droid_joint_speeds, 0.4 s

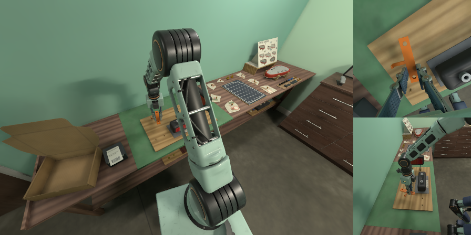R joints -8 39 2 94 -2 47 13, 554 91 104, 0 0 -100, -3 -100 0, 23. Torso joints 245. Base. Camera -4 114 698, 65 -18 -74, -27 -96 0

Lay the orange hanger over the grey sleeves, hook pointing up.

[-0.01, -0.17, -0.18, 0.13, 0.13, 0.04, 0.48, 0.93, 0.000, 0.000, 0.000, 0.000]
